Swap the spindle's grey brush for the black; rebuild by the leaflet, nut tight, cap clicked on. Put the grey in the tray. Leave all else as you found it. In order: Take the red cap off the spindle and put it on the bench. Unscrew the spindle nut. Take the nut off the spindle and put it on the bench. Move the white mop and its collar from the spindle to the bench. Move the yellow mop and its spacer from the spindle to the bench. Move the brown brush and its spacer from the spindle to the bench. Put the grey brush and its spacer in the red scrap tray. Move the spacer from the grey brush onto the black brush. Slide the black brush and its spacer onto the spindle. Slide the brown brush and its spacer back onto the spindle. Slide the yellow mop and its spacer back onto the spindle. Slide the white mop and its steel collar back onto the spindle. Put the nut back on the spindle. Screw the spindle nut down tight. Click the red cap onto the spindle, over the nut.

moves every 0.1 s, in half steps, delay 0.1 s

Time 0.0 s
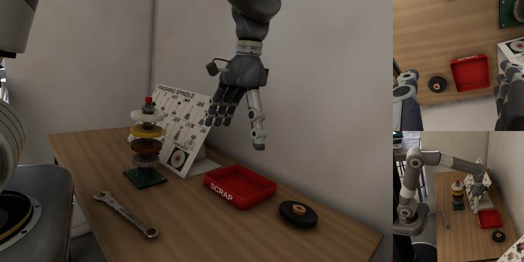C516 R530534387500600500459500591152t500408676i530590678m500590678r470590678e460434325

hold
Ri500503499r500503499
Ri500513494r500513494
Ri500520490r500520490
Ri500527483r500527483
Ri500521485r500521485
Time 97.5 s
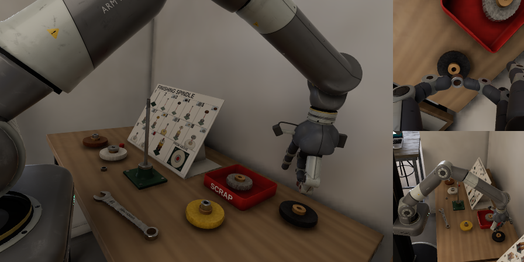C516 R579567383501600507526493596020t500475657i530600675m500518659r470598675e491459351

hold
hold
R500500500
R500504500
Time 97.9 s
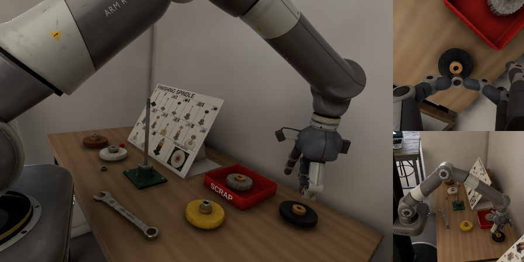C516 R580569382502600507527493596020t500475657i530599675m500518659r470595676e493460351

R500520500
R500536500
R500546500e510518515
R502544499
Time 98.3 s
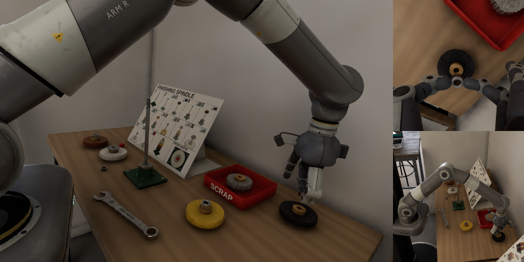C516 R580574382502600507527493596020t500475657i530599675m500518659r470595676e494461352

R500534500
R499520498
R499510498
hold
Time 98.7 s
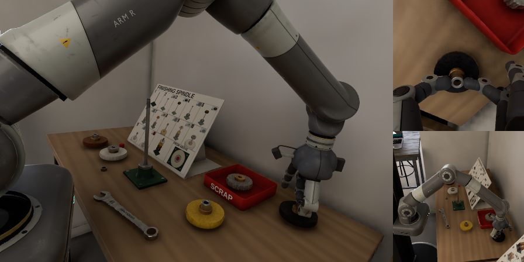C516 R580581382502600507527493596020t500475657i530599675m500518659r470595676e496465354

hold
hold
Rt500503499i500499500m500496499
R501502502t500501500m500499500
Rt500499500i500501500m500501500
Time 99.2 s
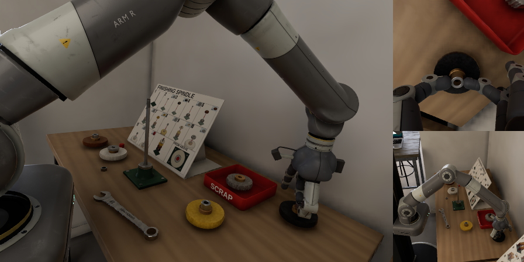C516 R580582382502600507527493596020t500475657i530598675m500518659r470595676e496465354

Rt500498500i500501500m500502500
Rt500496500m500503500
Rt500495500m500504499
R498492501496500501500t500489501i500512492m500513500r500514492
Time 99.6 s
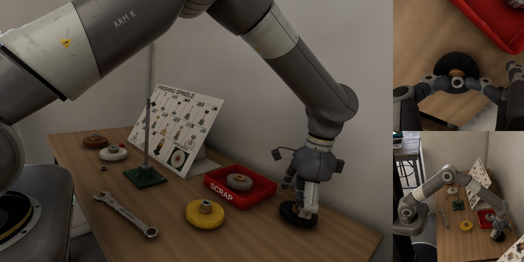C516 R581582382502600507527493596025t500473658i530599675m500521660r470595676e496465354

R498484501494502502500t500487508i500519488m500520512r500520488
R500482500494500500500t500478518i500520487m500520517r500520487
R502482499494500500500t500473516i500514490m500524514r500515489
R501484502494500502500t500472510m500525507r500511492
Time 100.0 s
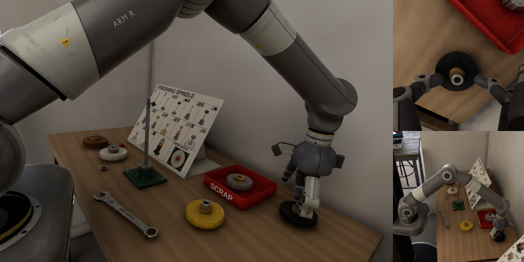C516 R580579382501600503527497596066t500454670i530619662m500544674r470615665e495465355

R499486503494500502500t500483503i500504496m500519503
R500492500i500503497r500503497
Rt500498499m500504500r500501499
Rt500499499r500502498
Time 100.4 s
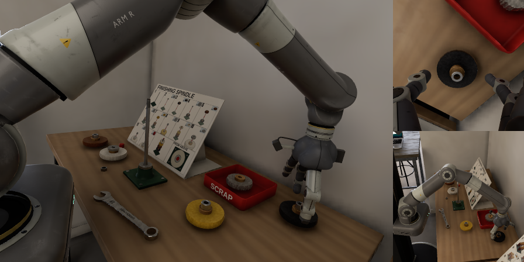C516 R580576382500600500527500596110t500432677i530624658m500566679r470622659e494465356

Rr500503497
Rr500504496
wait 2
R500502500
R500510500
R500522500
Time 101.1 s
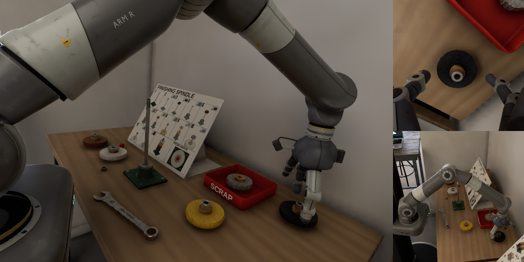C516 R580576382500600500527500596112t500431676i530624657m500566678r470622660e495465356

R500528500
R500530500
R500528500
R500524500
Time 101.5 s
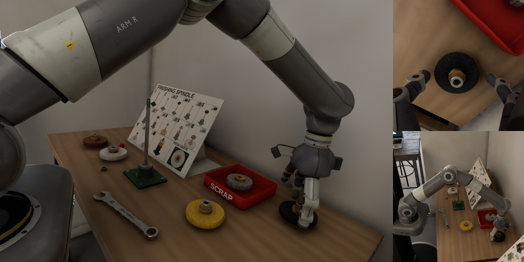C516 R580582382500600500527500596112t500431676i530624657m500566678r470622660e496467357

R500512500
R499504498500500500500
hold
R500500500
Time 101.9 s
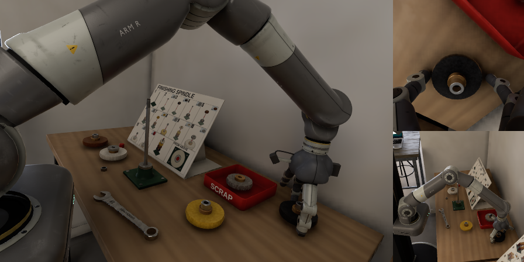C516 R580586382500600500527500596112t500431676i530624657m500566678r470622660e497469358

Rt500505500m500496500r500503497
Rt500506500
Rt500505500m500495500
Rm500495500
Rm500495500
Rt500502500m500495500
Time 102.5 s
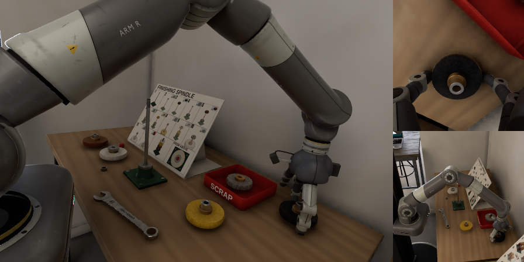C516 R580586382500600500527500596103t500436676i530624657m500562678r470621660e497469358

Rt500503500m500495500
Rt500504500m500495500
Rt500501500m500495500
Rt500499500m500495500
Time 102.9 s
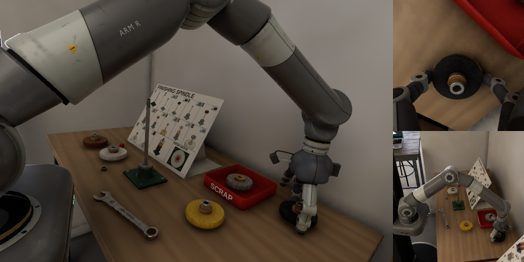C516 R580586382500600500527500596094t500438676i530624657m500555678r470621660e497469358

Rt500504500i500499501m500494500r500503497
Rt500509500i500493506m500488499r500499500
Rt500514500m500482498r500495504
Ri500492506r500494505
R500496500t500515500i500492506m500480498r500495504
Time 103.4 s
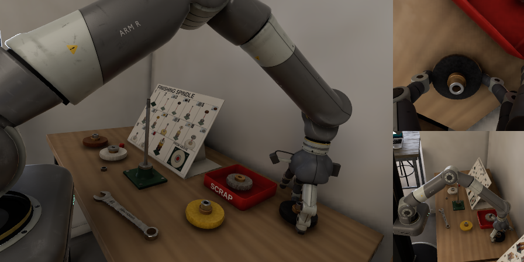C516 R580586382500600500527500596090t500439676i530618662m500553678r470614666e497469358

R500490500i500492506r500496503
R500480500i500492505
R496460501i500492505r500497502
R489440504500498500500i500492505
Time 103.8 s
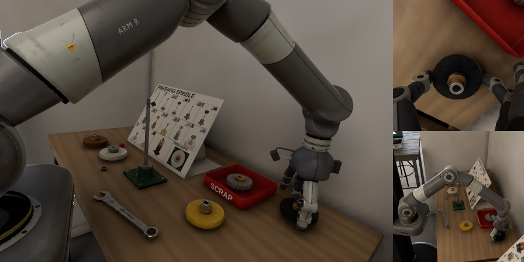C516 R580583382500600500527500596090t500440676i530608669m500553678r470610669e497468357

R469420509500496500500i500492505
R451408516500496500500i500493504r500499500
R431408521498494501500
R420416526499494503500r500497501e427446489
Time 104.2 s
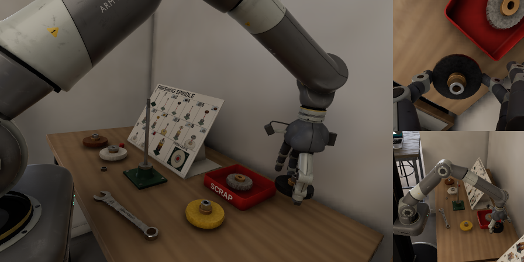C516 R572564385501600500524499597090t500440676i530599675m500553678r470607671e488458354

R412424528499494503500i500498501r500494503
R409428530499492503500r500493504
R406434529498492501500r500493504
R403438532498492501500
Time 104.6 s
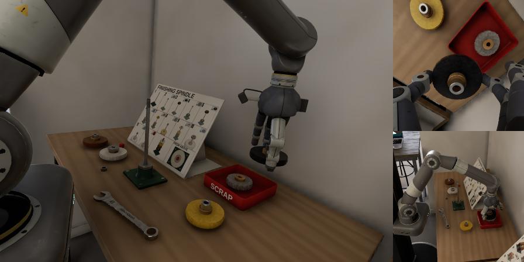C516 R553548391501600501519499598090t500440676i530598676m500553678r470601674e471446349

R399442533499490503500
R399446533499490503500
R397448534499492503500
R396450535499492503500
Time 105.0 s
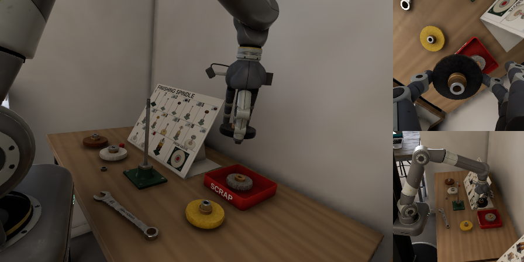C516 R531535398501600501512499599090t500440676i530597676m500553678r470598676e457438341

R394452535499492503500
R393456534499492503500
R394458535499492503500
R394460535498492501500
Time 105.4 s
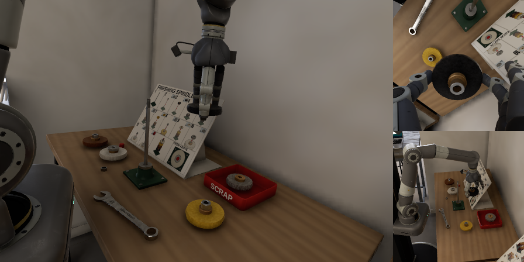C516 R510526405501600501507499600090t500440676i530597676m500553678r470598676e448433331

R392464536498492501500
R391468534499492503500
R395474533501494502500
R403482532501496502500
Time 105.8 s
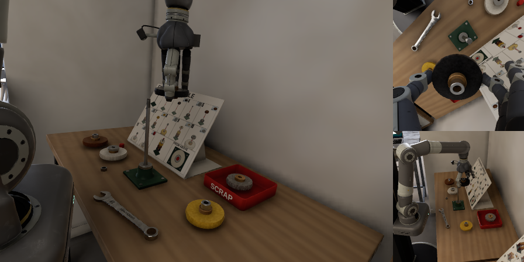C516 R483517414501600500500500600090t500440676i530597676m500553678r470598676e442432326

R427496523
R456508514
R483508506501498502500
R496502501
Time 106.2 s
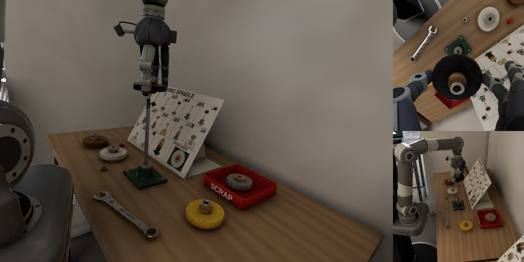C516 R470517418500600500499500600090t500440676i530597676m500553678r470598676e440432325

hold
hold
R499508498
R497518499
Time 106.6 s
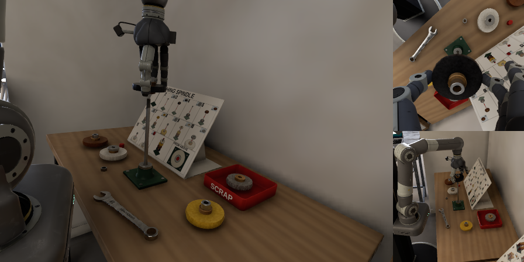C516 R469517418500600500498500600090t500440676i530597676m500553678r470598676e440432325

R497522499
R499522498
R500526500
R500530500
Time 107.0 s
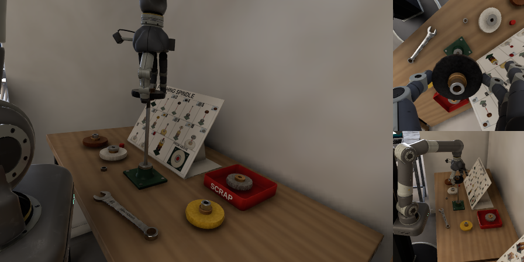C516 R469522418500600500498500600090t500440676i530597676m500553678r470598676e440432326

R500530500
R500526500
R500522500
R500522500
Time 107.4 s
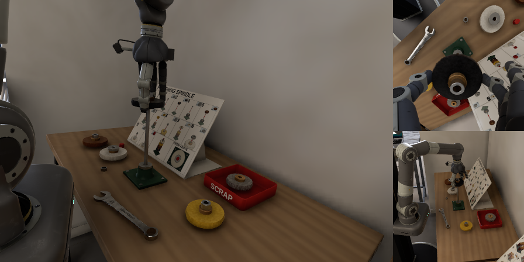C516 R469528418500600500498500600090t500440676i530597676m500553678r470598676e441432327

R499526498500500496500
R499530498500500489500
R497532499499500481500
R496534500500500472500
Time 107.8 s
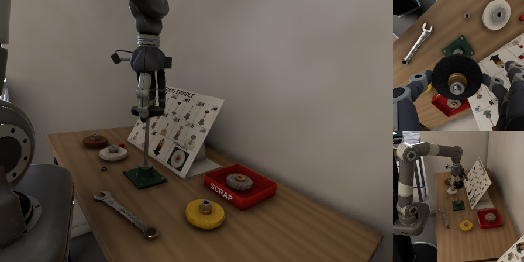C516 R469535418505600500498500600090t500440676i530597676m500553678r470598676e440432329

R496536500501500470500
R496534500501500470500
R496534500501500468500
R493536498501500468500
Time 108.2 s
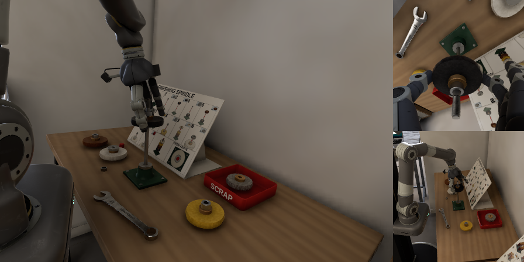C516 R469543418528596500499500600090t500440676i530597676m500553678r470598676e438432330

R493536498501498468500
R494536500501498470500
R496542500502500476500e477512536
R496548500500500483500
